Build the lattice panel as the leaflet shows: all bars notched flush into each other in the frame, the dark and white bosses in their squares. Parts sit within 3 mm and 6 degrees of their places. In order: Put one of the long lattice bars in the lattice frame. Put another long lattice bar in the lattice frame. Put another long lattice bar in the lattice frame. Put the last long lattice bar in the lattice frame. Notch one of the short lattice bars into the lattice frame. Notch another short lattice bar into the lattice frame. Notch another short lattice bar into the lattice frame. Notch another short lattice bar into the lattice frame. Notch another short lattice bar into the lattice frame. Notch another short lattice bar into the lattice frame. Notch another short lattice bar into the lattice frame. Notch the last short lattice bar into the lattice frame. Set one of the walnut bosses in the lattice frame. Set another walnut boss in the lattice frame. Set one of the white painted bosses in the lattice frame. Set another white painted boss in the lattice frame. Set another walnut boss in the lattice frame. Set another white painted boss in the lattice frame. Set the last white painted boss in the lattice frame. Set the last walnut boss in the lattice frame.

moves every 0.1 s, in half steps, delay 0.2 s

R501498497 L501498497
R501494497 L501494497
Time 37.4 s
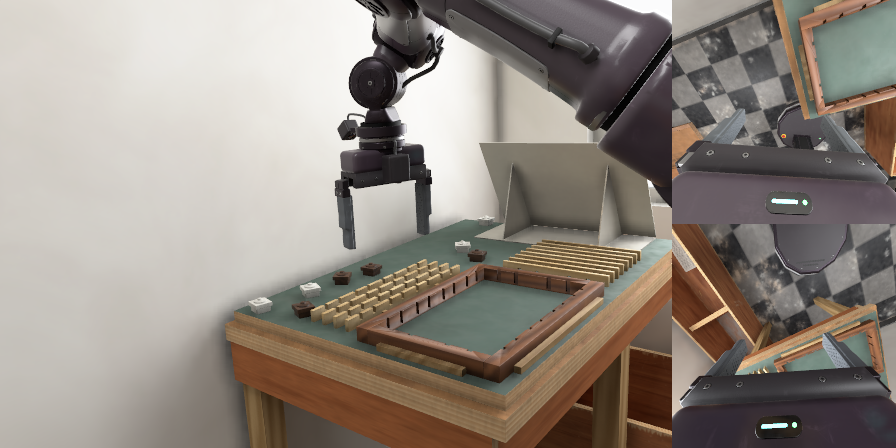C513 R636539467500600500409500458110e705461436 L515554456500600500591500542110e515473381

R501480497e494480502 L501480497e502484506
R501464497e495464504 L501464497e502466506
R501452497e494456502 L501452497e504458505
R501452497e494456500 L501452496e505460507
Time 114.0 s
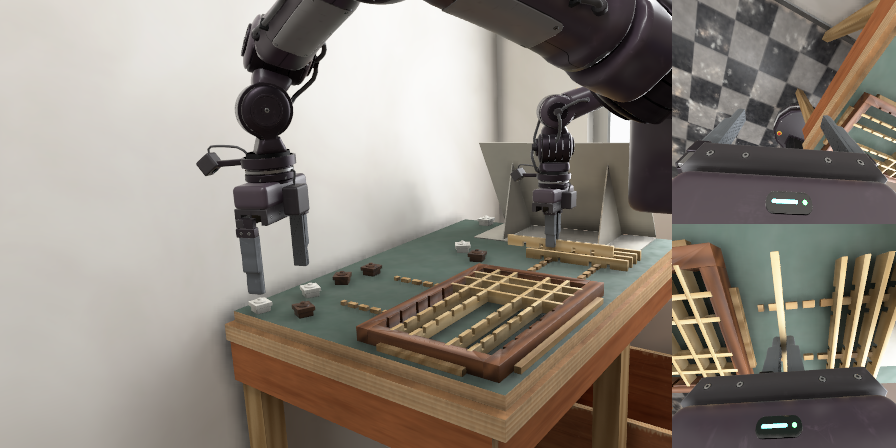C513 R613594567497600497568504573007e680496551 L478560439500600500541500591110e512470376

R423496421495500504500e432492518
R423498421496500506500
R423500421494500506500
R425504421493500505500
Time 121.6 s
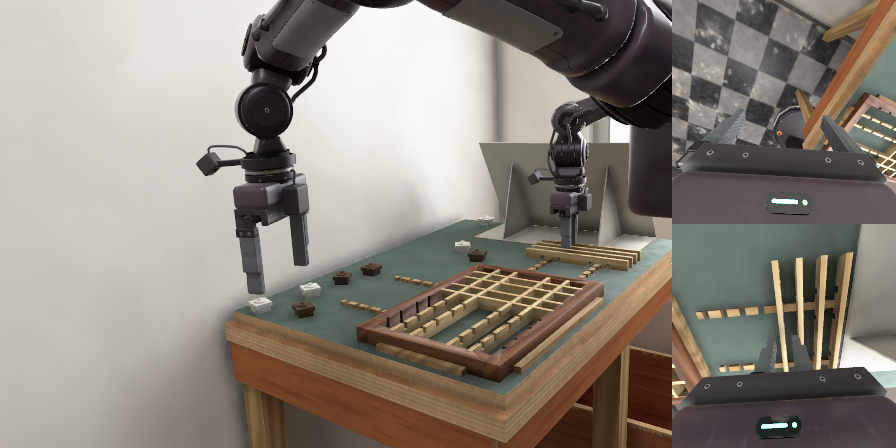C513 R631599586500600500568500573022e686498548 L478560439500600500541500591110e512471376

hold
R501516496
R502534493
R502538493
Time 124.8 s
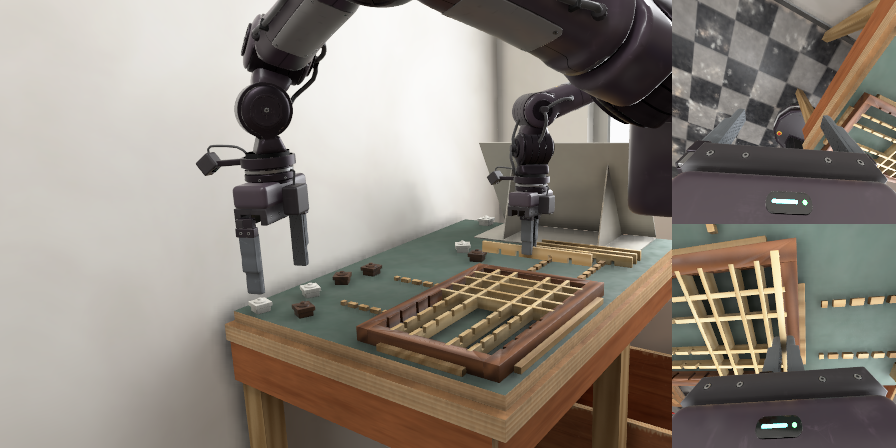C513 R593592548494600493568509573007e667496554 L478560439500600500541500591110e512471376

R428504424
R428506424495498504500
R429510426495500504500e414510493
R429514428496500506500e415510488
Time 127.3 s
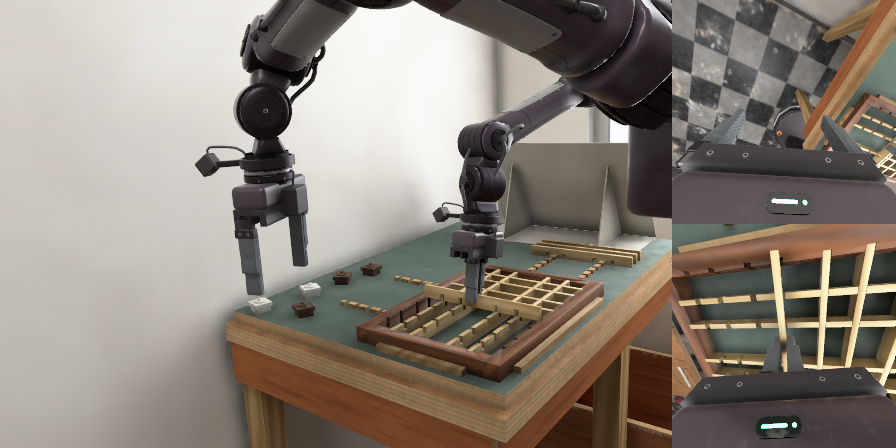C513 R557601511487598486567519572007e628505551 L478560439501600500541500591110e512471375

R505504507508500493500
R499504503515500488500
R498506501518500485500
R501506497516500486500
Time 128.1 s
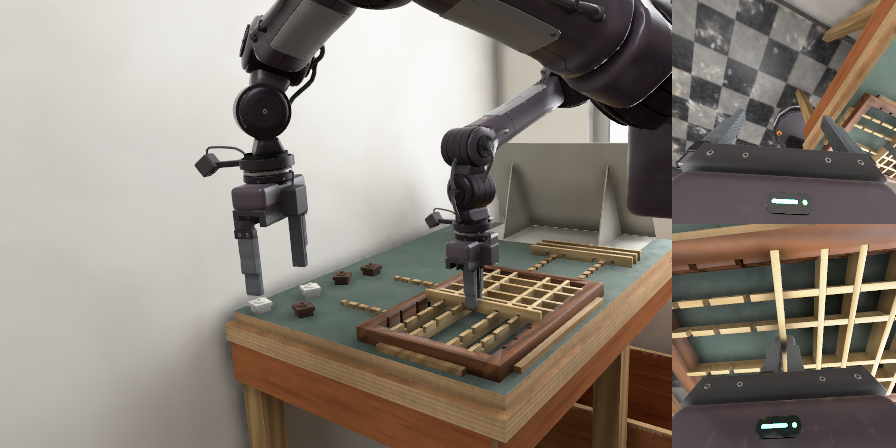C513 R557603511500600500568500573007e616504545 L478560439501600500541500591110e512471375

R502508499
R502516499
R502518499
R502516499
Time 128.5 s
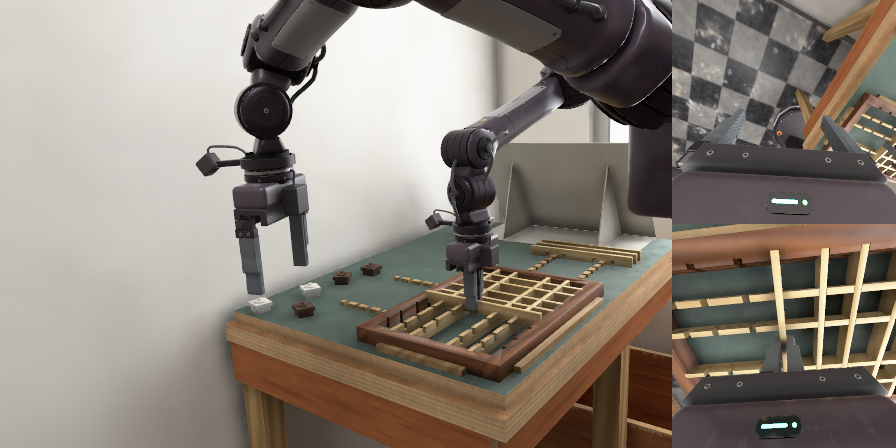C513 R558604511500600500568500573007e615504545 L478560439500600500541500591110e512471375

hold
R502502499
hold
hold
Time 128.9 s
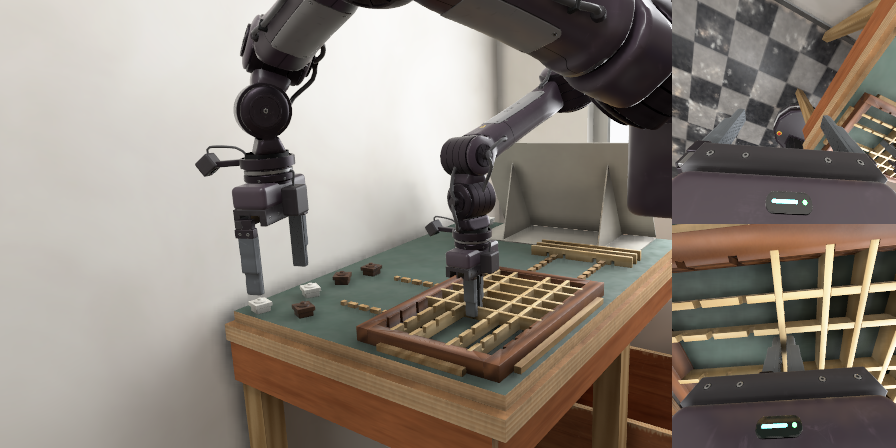C513 R557607511500600500568500573007e615506545 L478560439501600500541500591110e512471375

R502502499500500500515
hold
hold
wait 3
R504486499
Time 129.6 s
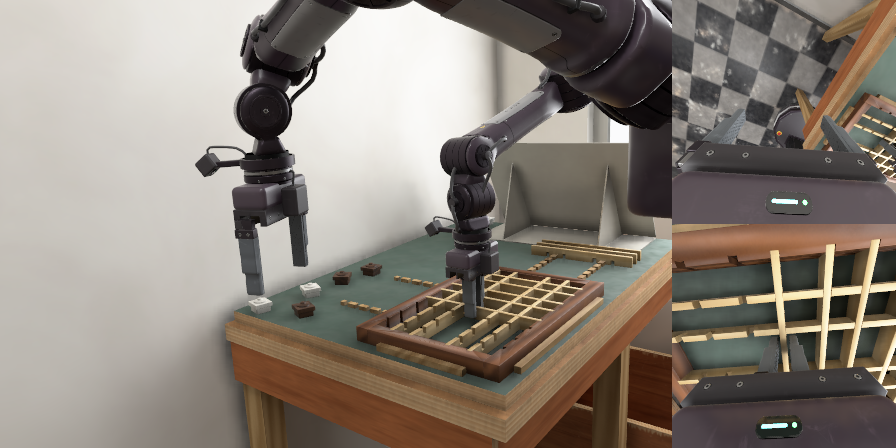C513 R557607511500600500568500573022e615506545 L478560439501600500541500591110e512471375

R504466499
R512452509
R527450527
R543456544
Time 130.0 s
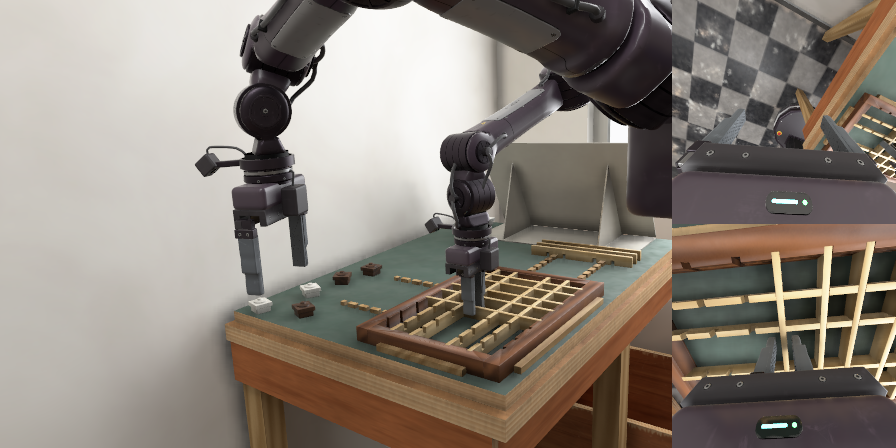C513 R557604510500600500568500573022e615505545 L478560439501600500541500591110e512471375

R562464561e574468533
R573474572
R575480573
R575486573
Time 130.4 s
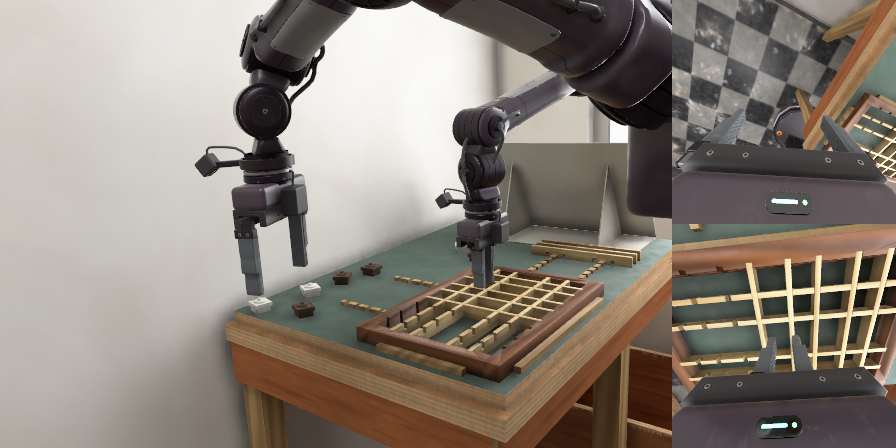C513 R566594520500600500568500573022e627498551 L478560439501600500541500591110e512471375

R573488574
R575492573
R575494573
R576496575
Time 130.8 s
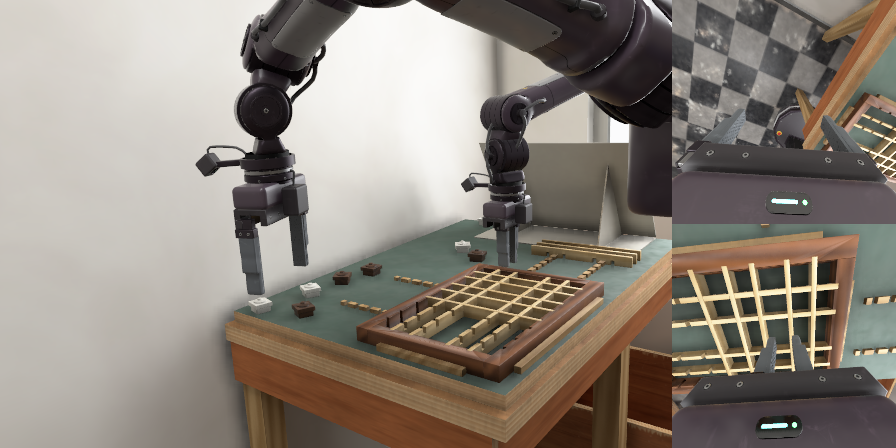C513 R582591536500600500568500573022e648495555 L478560439501600500541500591110e512471375

R574498575e573496491
R573500574e564496488
R573502574
R573504574
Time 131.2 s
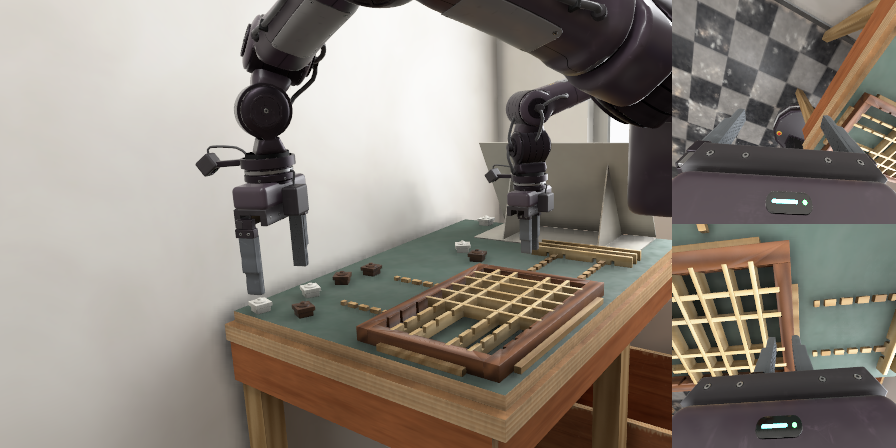C513 R598590553500600500568500573022e668495554 L478560439501600500541500591110e512471375

R575504573
R575506573
R573510572
R570516570
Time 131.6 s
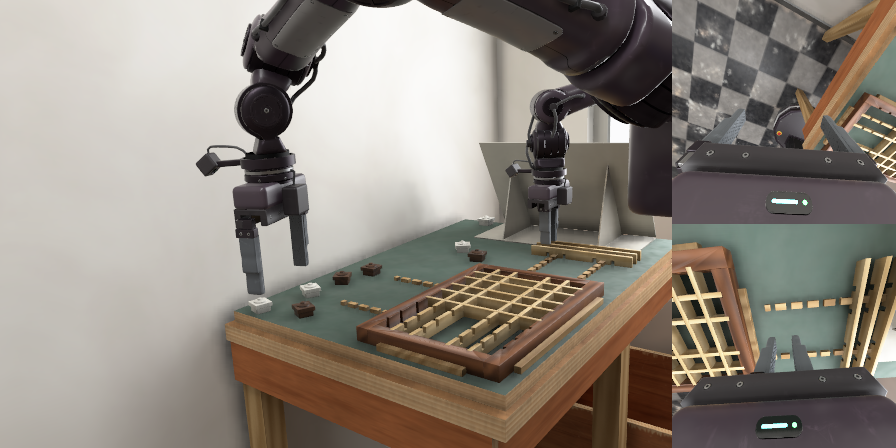C513 R614591570500600500568500573022e681497550 L478560439501600500541500591110e512471375

R569520569
R558524556
R539526537
R522522520
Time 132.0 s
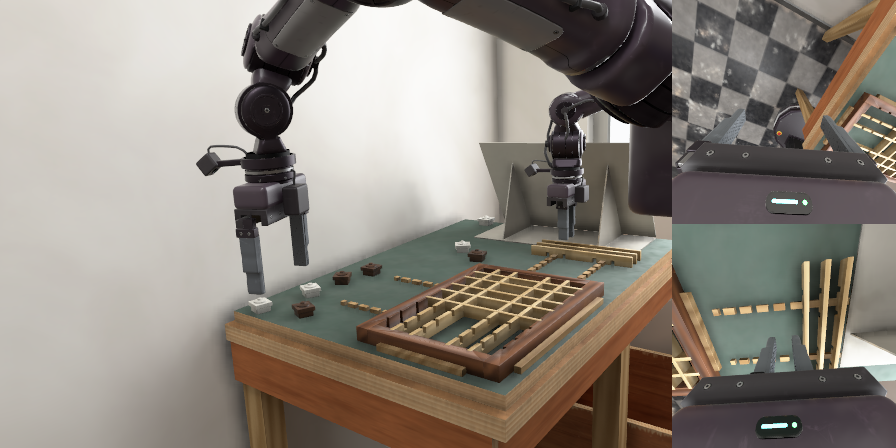C513 R630595586500600499568500573022e687499548 L478560439500600500541500591110e512471376

hold
hold
hold
hold
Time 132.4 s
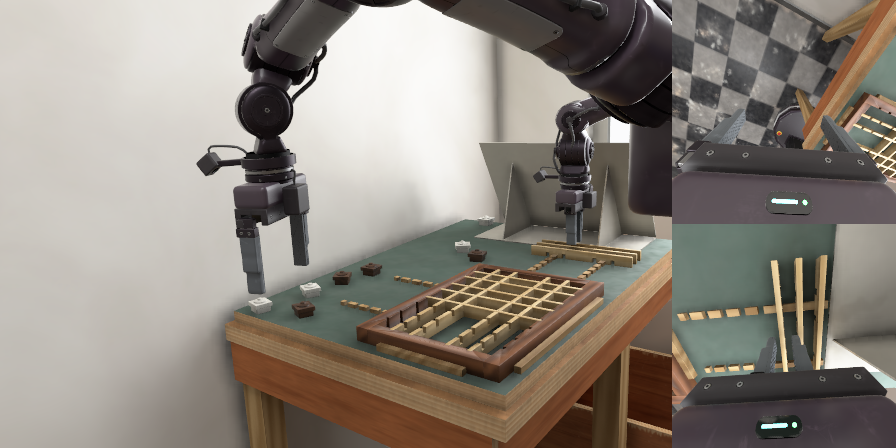C513 R636600592500600499568500573022e687500548 L478560439500600500541500591110e512471376

hold
hold
R499498496
hold
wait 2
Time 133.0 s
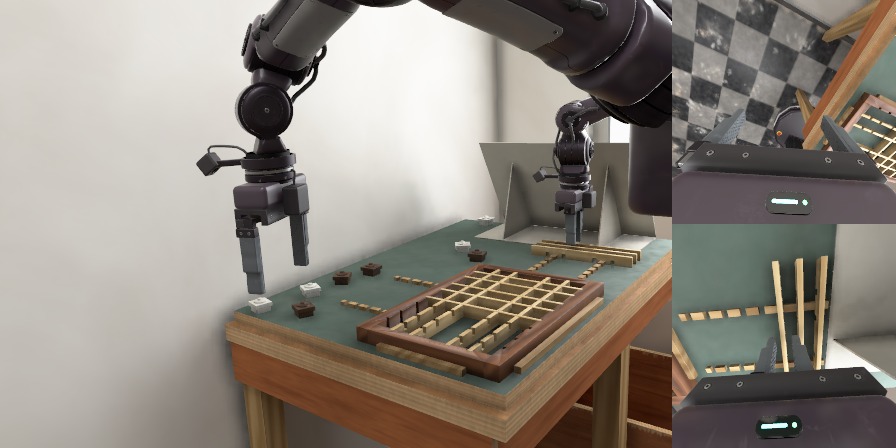C513 R635599592500600500568500573022e687500548 L478560439500600500541500591110e512471376

R502516493
R501534491
R502538495e484500508
R501532497
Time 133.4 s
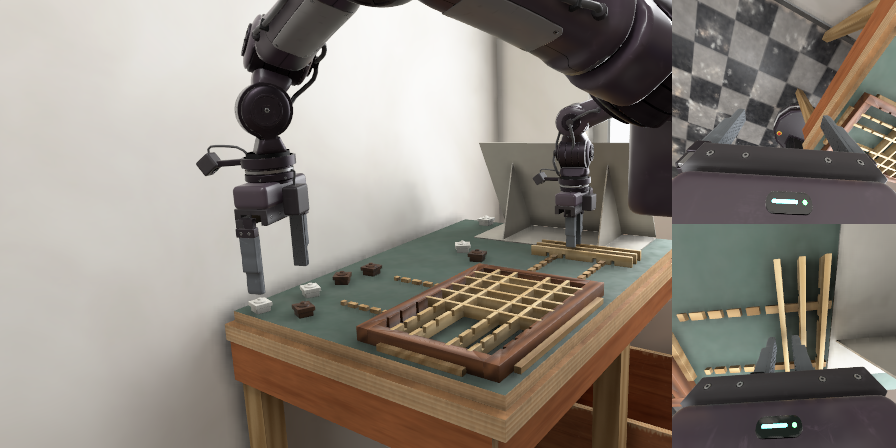C513 R635602591500600500568500573022e687500548 L478560439500600500541500591110e512471376

R499516498
R501504497
hold
R503498497500500500478
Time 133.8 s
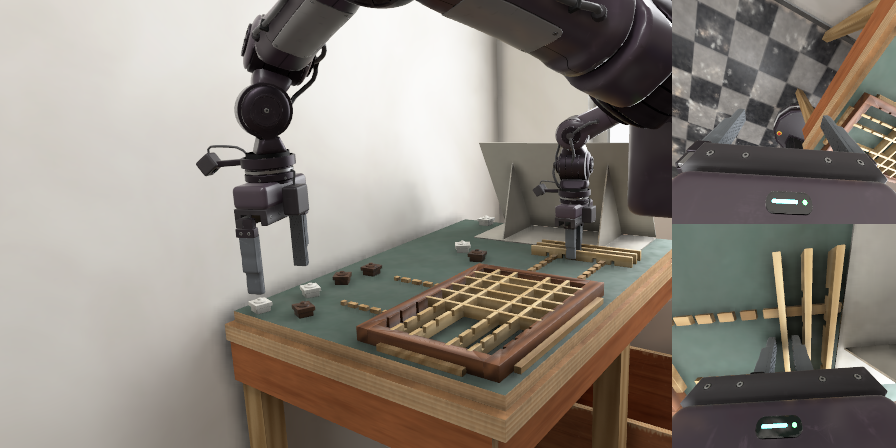C513 R635608591500600500568500573022e684500549 L478560439500600500541500591110e512471376

R501498497
hold
hold
hold
hold
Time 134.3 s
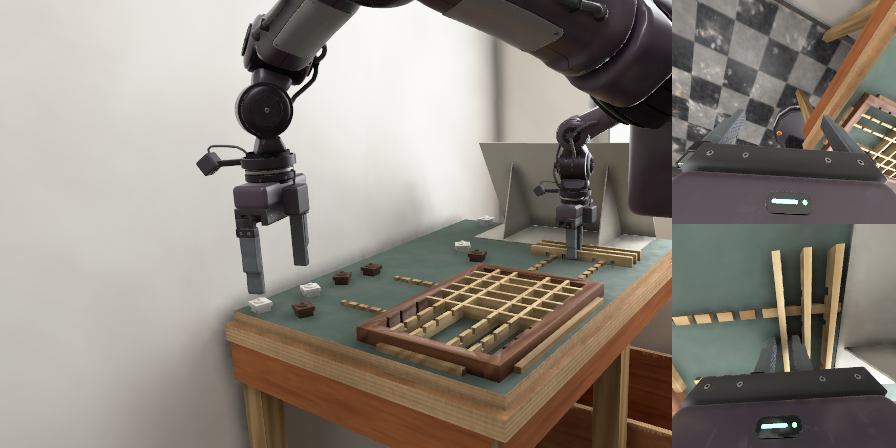C513 R636608591500600500568500573022e684500549 L478560439500600500541500591110e512471376

hold
hold
R501496497
R501486497
R499474498
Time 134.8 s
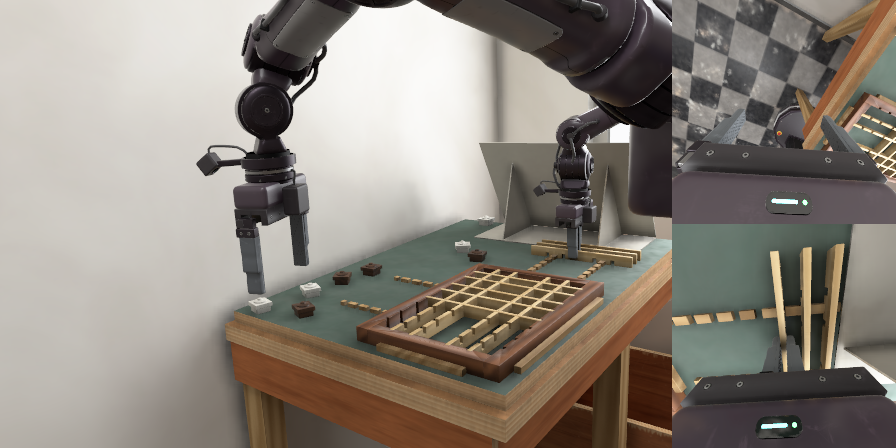C513 R636608591500600500568500573007e685500549 L478560439500600500541500591110e512471376

R499462498
R498452494
R480452475499500503500
R458458455
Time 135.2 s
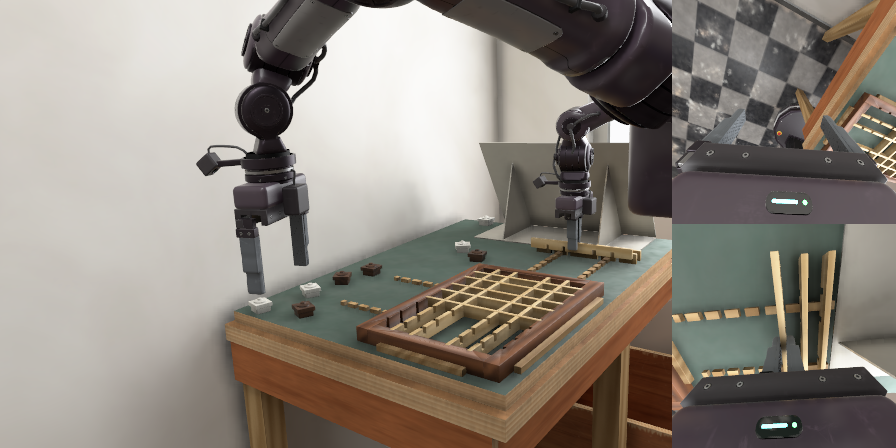C513 R635602591500600500568500573007e686500548 L478560439500600500541500591110e512471376

R442470438496500501500
R426478425495500504500
R422484420
R424488419497500503500e459488517
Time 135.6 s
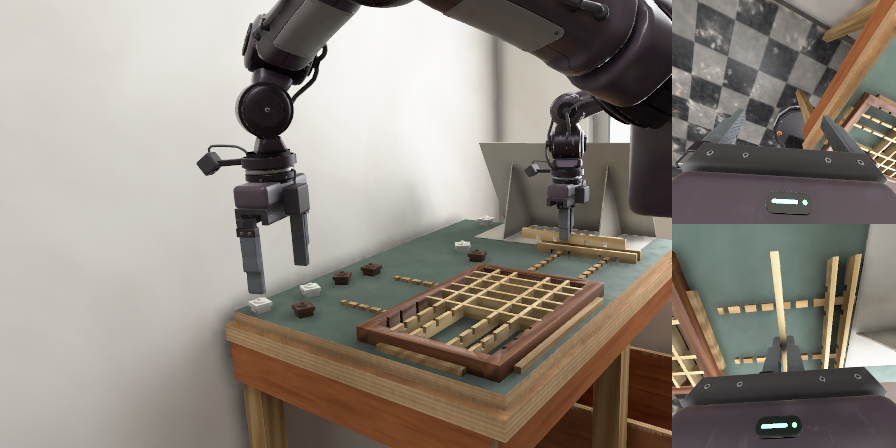C513 R625594580498600498568503573007e688498548 L478560439500600500541500591110e512471376

R424490419495500504500
R424492419495500504500
R424496419495500504500
R422496420495500504500
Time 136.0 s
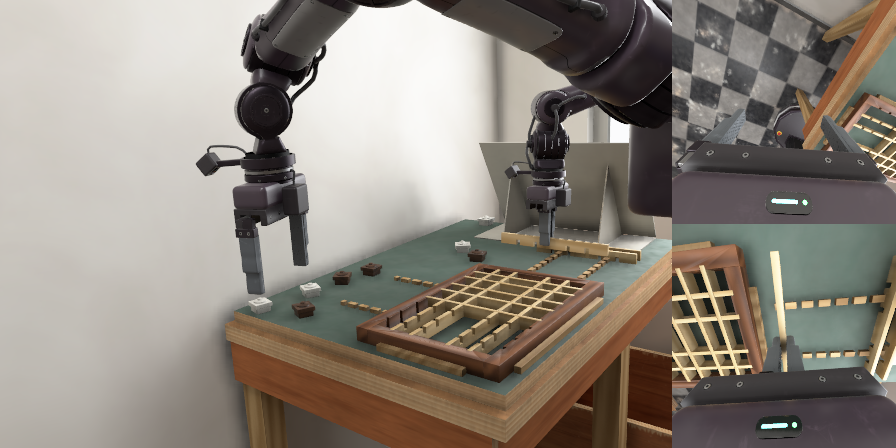C513 R608591562496600496568506573007e680497551 L478560439500600500541500591110e512471376

R422496420497500503500e425494516
R425498421498500505500e426496512
R425500421496500506500e422502507
R424502419495500504500e415502505
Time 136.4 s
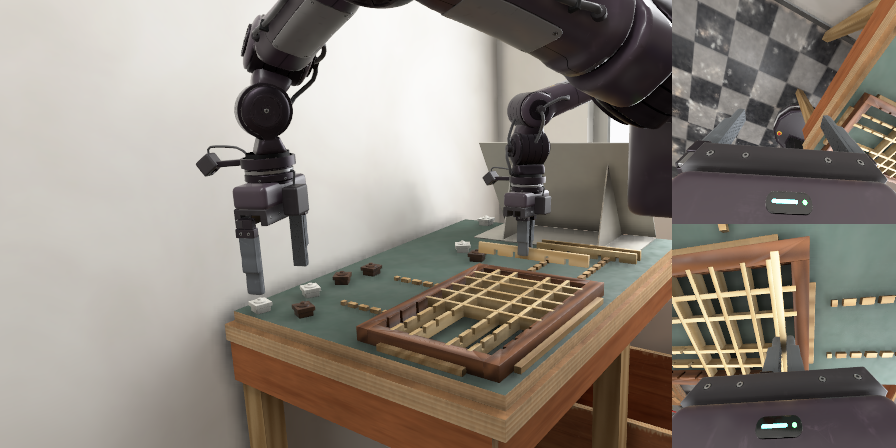C513 R590591545494600493568509573007e666496555 L478560439500600500541500591110e512471376

R425502421497500503500
R425504421497500503500
R425510423495500504500
R425510423496500506500
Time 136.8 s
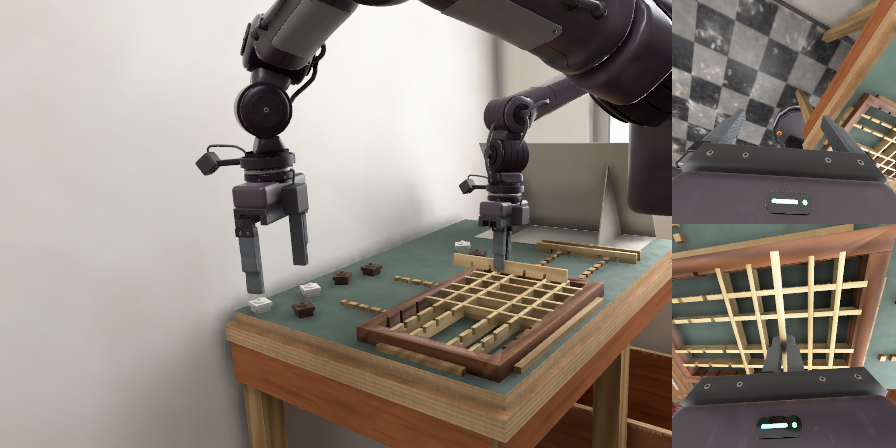C513 R573592527491599490568513573007e648496555 L478560439500600500541500591110e512471376

R428514424498500505500
R434518428497500503500e417518470
R449524446497500503500e435516472
R469526467
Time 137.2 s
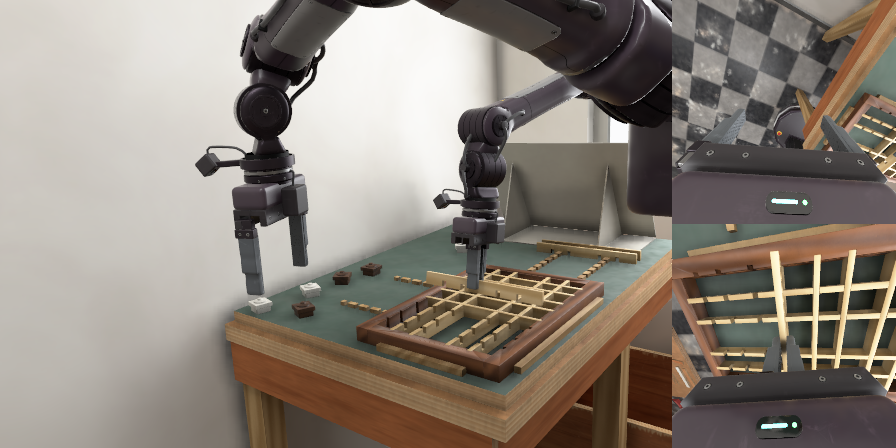C513 R556595510488599487567517572007e629501551 L478560439500600500541500591110e512471375

R488514485499500503500
R501504497
hold
hold
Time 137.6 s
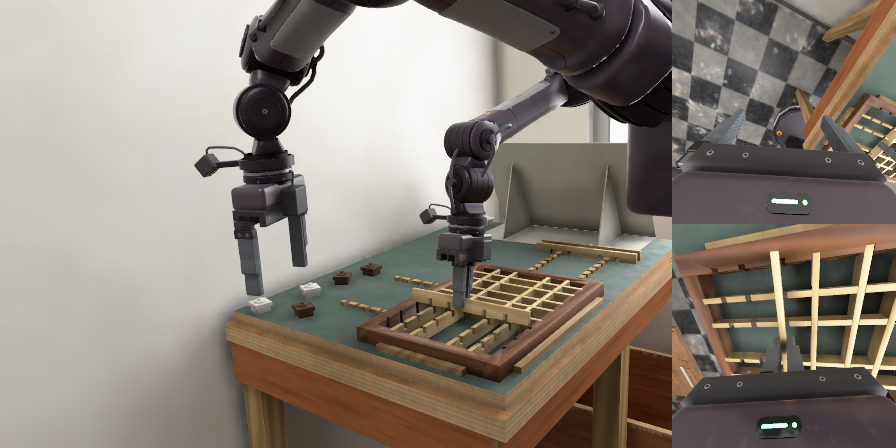C513 R550599503487598486567519572007e619504547 L478560439501600500541500591110e512471375

hold
hold
R503498501
R505498502
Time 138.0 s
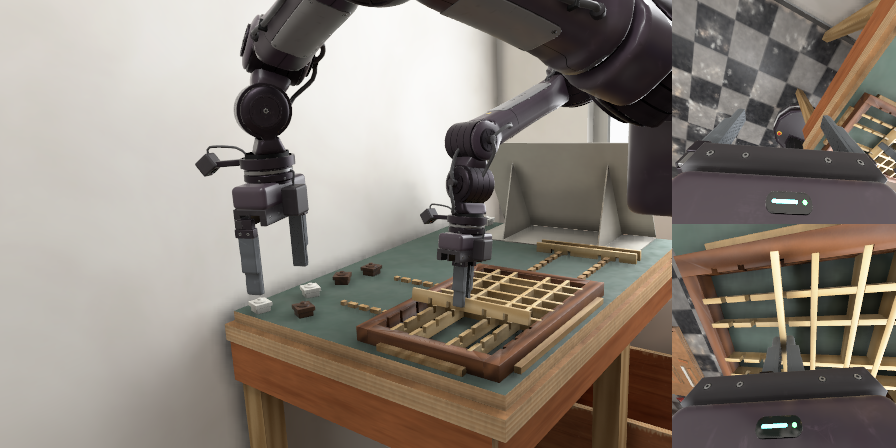C513 R550599503487598486567519572007e619504547 L478560439501600500541500591110e512471375

hold
hold
hold
R503506501
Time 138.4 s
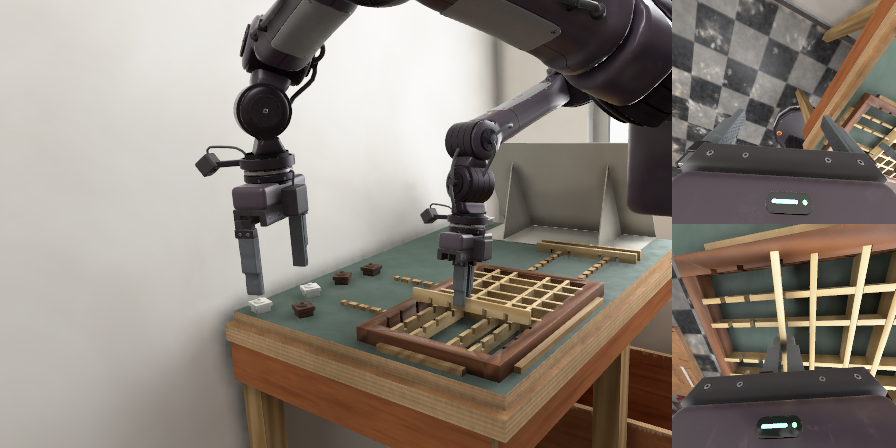C513 R550599503487598486567519572007e619504547 L478560439501600500541500591110e512471375

R503512501
R506508498
R509502497
R509502501502500499500
R505504507503500497500
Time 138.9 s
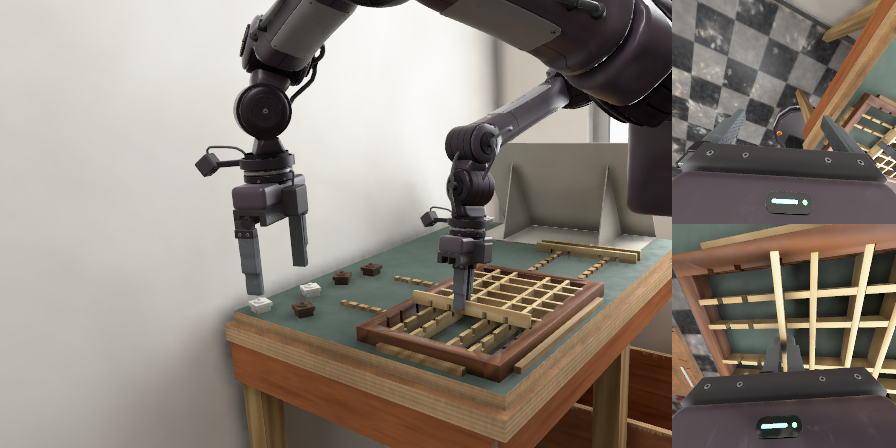C513 R550601503487598486567519572007e619505547 L478560439501600500541500591110e512471375

R501504504512500491500
R500504500518500485500
R500506500518500485500
R502506499513500489500
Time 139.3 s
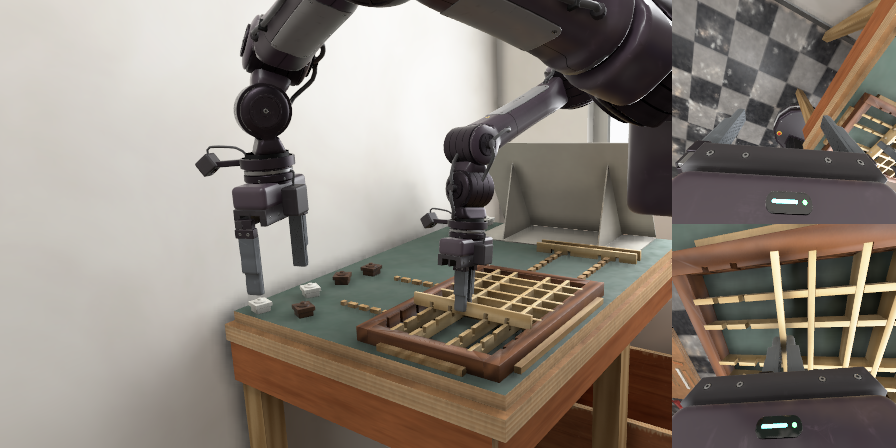C513 R551602504490599490567514572007e616504546 L478560439501600500541500591110e512471375

R502502499508500493500
hold
hold
hold
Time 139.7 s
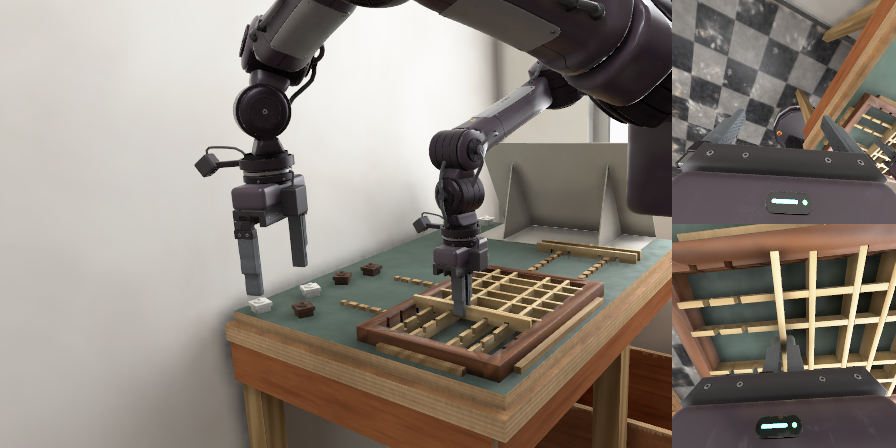C513 R550603503500600500568500573007e608504540 L478560439501600500541500591110e512471376

R502508499
R502516499
R502518499
R502514499
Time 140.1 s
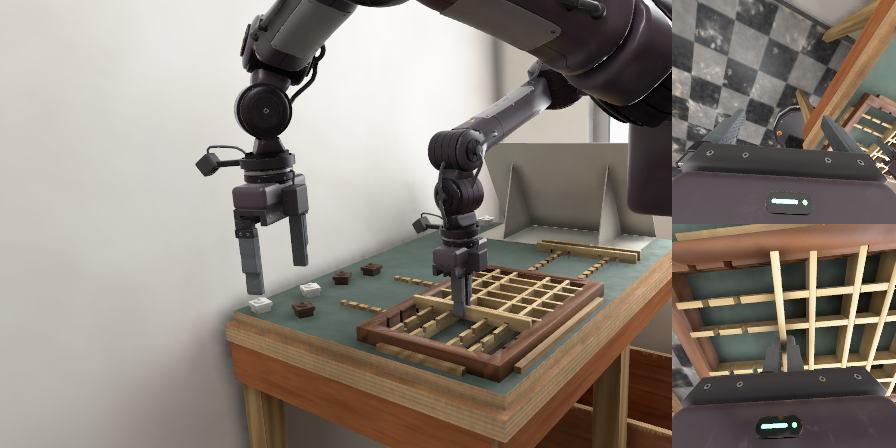C513 R550604503500600500568500573007e607504539 L478560439501600500541500591110e512471376

R502508499
hold
hold
R502502499500500500515
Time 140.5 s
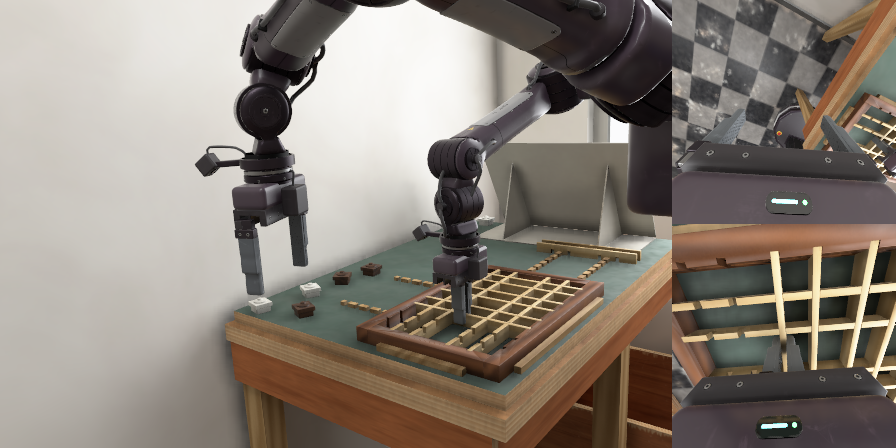C513 R550607503500600500568500573007e607506539 L478560439501600500541500591110e512471375

hold
hold
hold
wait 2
R504494501
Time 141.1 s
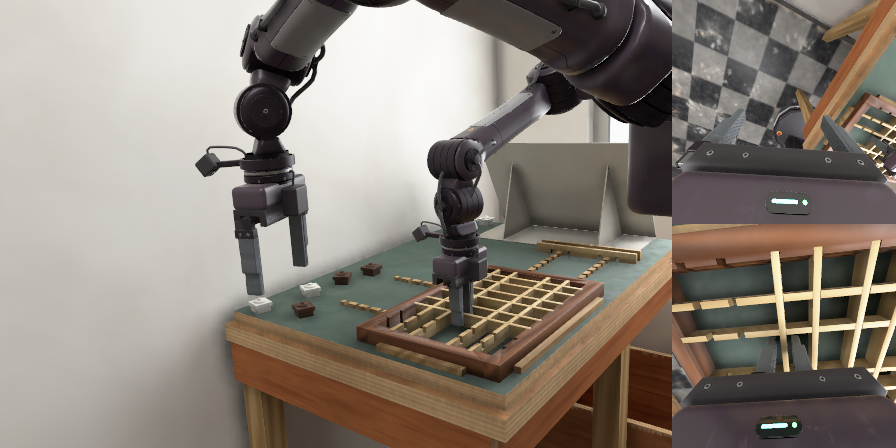C513 R550607503500600500568500573022e607506539 L478560439501600500541500591110e512471376

R504476501
R505458502
R519450517
R539450537
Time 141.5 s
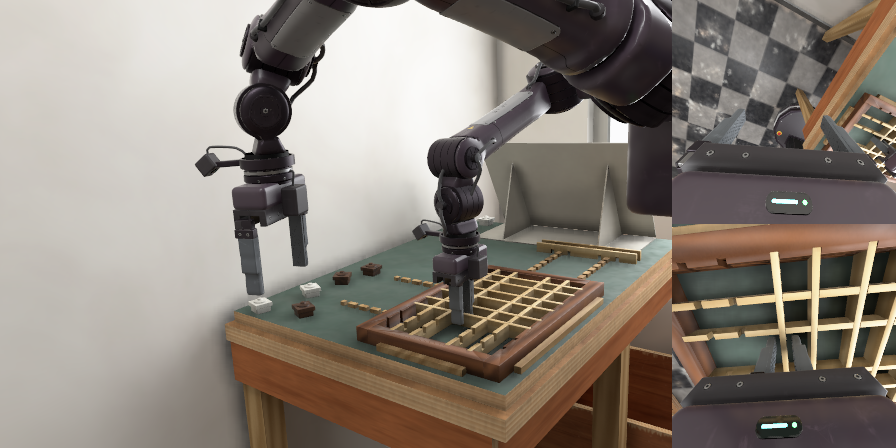C513 R550605503500600500568500573022e607505539 L478560439501600500541500591110e512471375

R559458557
R573470572e582474545
R576478577e589478540
R576482577e587482530
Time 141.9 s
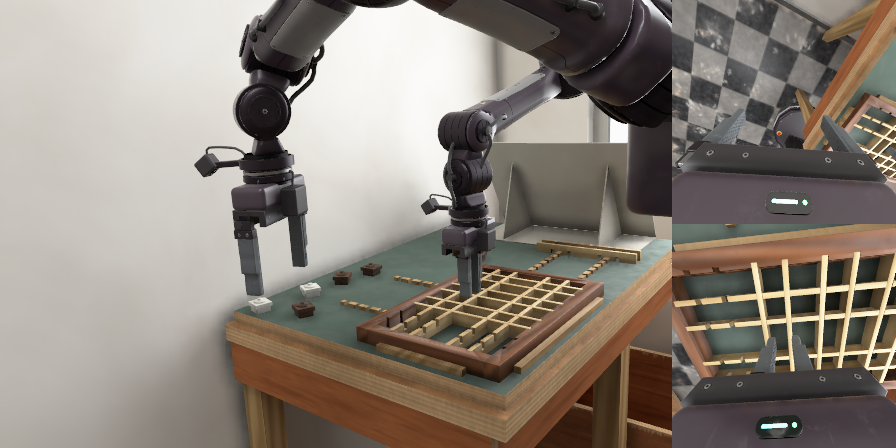C513 R558595511500600500568500573022e617499546 L478560439501600500541500591110e512471375

R576486577e590486525
R576490577e597490521
R578492576e591492512
R578496576e587496505
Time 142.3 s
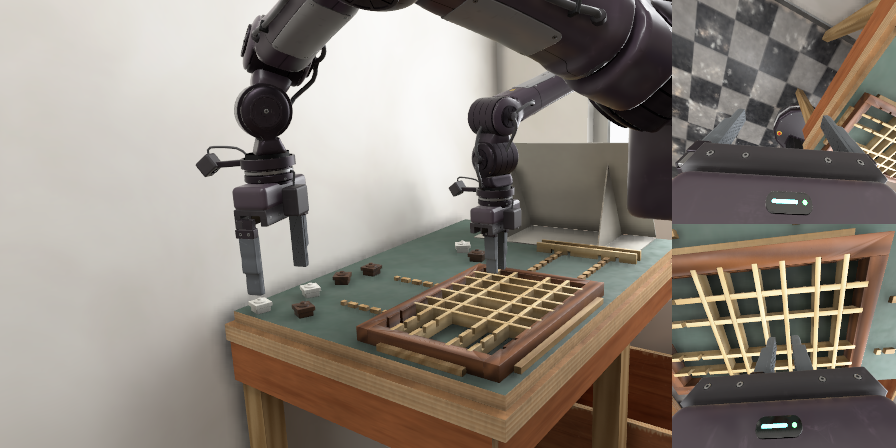C513 R574591528500600500568500573022e638495554 L478560439501600500541500591110e512471375

R577496579
R579498578
R577498579
R576500577
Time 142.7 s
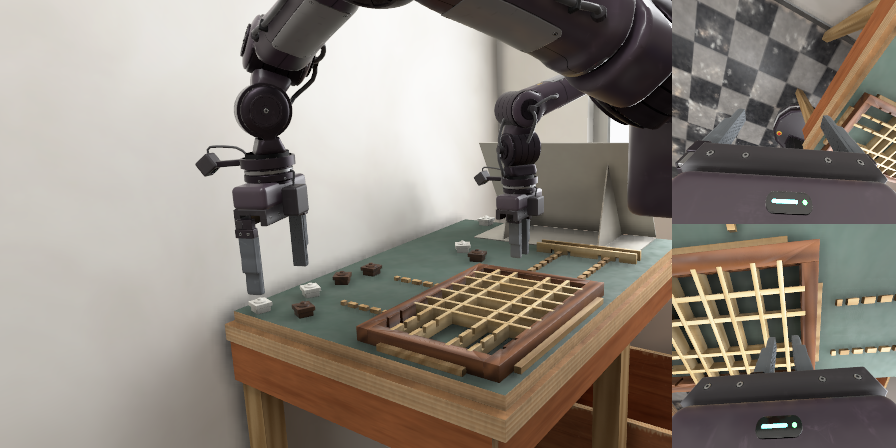C513 R591590546500600500568500573022e659494555 L478560439501600500541500591110e512471375

R576502577
R576502577
R576504577
R576506577e535502485
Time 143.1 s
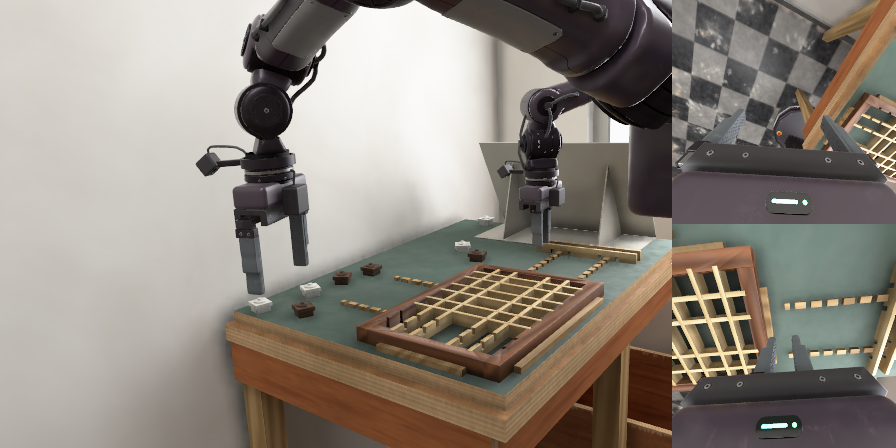C513 R608590563500600500568500573022e676496552 L478560439501600500541500591110e512471375

R576510575e526500489
R574512575
R573518574
R569522569
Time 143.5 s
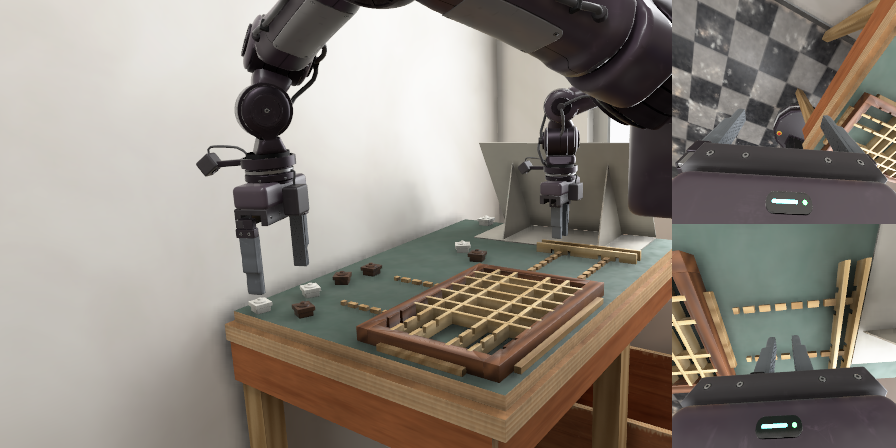C513 R625592581500600500568500573022e686497548 L478560439501600500541500591110e512471375

R552526549
R532526531
R513516512
R503504501
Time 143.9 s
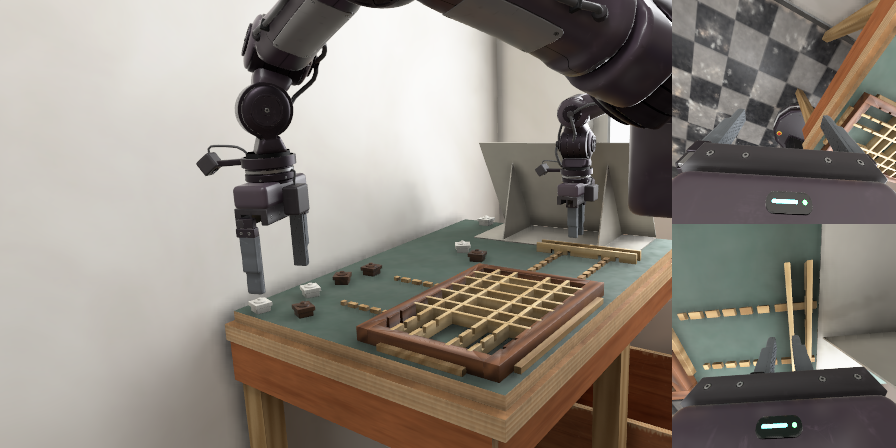C513 R639597595500600500568500573022e687498548 L478560439500600500541500591110e512471376

hold
hold
hold
hold
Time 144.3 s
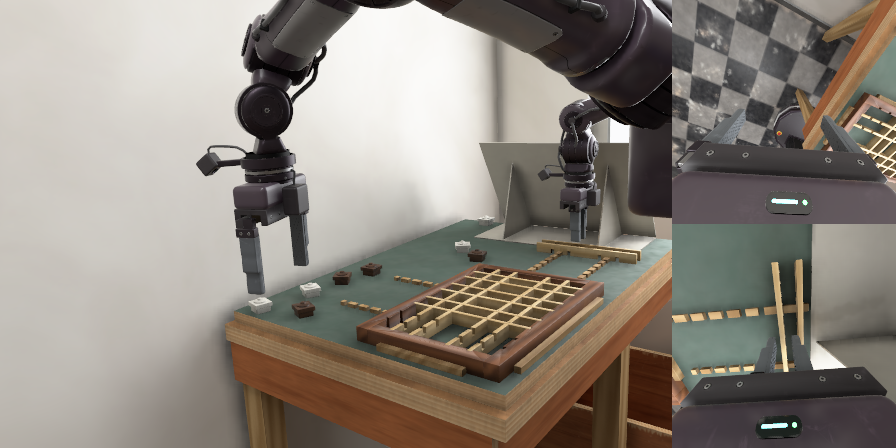C513 R641600597500600500568500573022e687499548 L478560439500600500541500591110e512471376

R499498496
hold
R499496496
hold
R501498497
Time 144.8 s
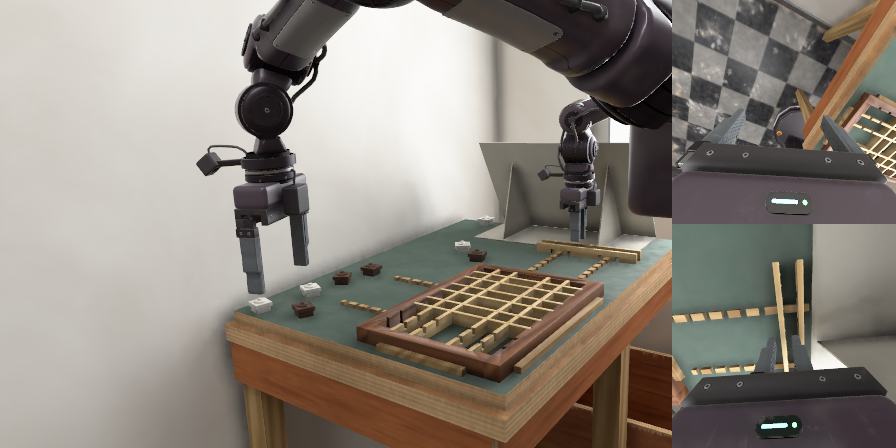C513 R640600597500600500568500573022e687499548 L478560439500600500541500591110e512471376

hold
R502508495
R504524492
R502536493
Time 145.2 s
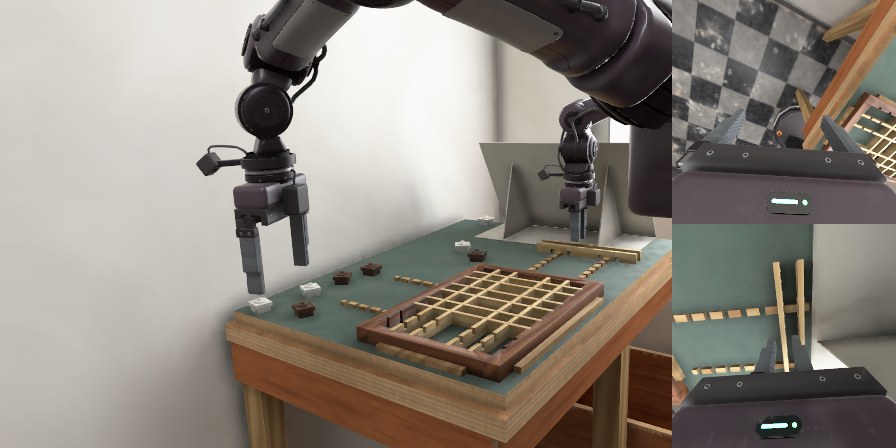C513 R640600597500600500568500573022e687499548 L478560439500600500541500591110e512471376

R501536496
R501524497
hold
R501500497
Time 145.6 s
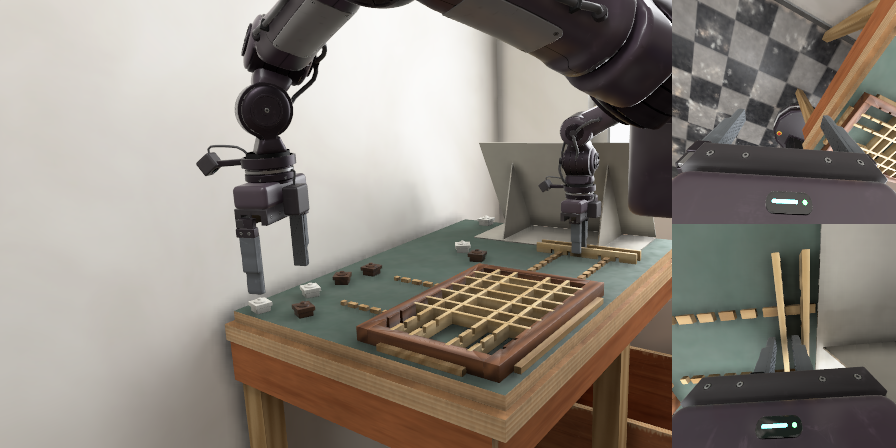C513 R641607596500600500568500573022e685500549 L478560439500600500541500591110e512471376

R501498497501500502478
hold
hold
hold
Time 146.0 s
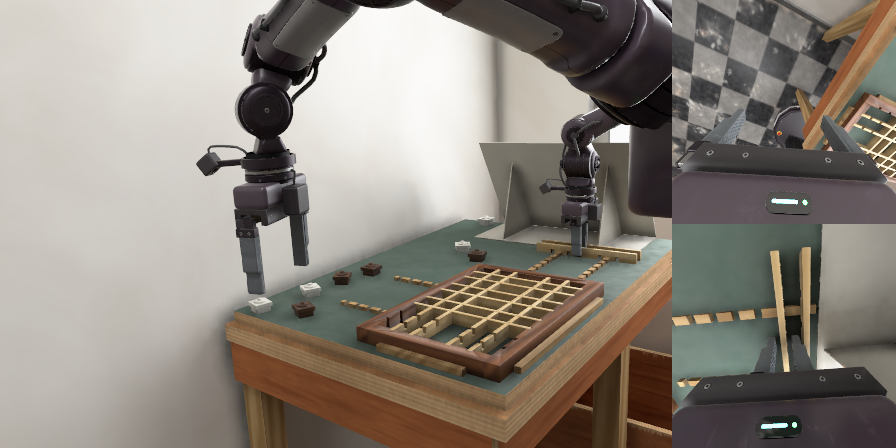C513 R641608596500600500568500573022e685501549 L478560439500600500541500591110e512471375

hold
hold
R499496498
R499486498
R501476497
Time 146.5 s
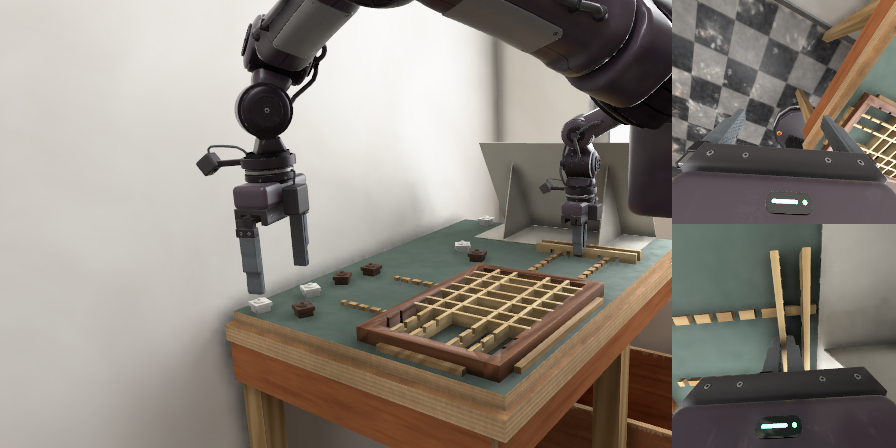C513 R641608596499600500568500573007e685501549 L478560439500600500541500591110e512471376

R501462497
R498452494
R480452475
R461460457498500501500
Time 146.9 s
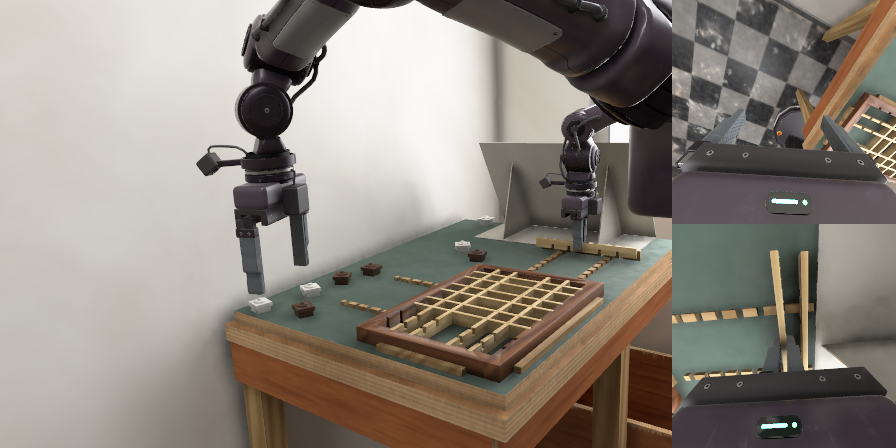C513 R641603596499600500568500573007e687500548 L478560439500600500541500591110e512471376

R442470438496500501500
R429478426497500503500
R427484422497500503500
R427488420495500504500
